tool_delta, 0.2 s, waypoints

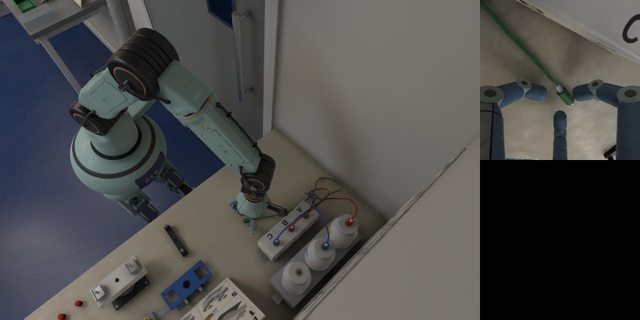R -19 909 329, -11 99 -9, -81 -14 -57, 35, tips 0 -26 132, 22 13 133, -22 13 133. Base. Camera 922, -5 86 51, 100 5 0

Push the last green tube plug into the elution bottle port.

R500498511500500500499i500500500m500500500
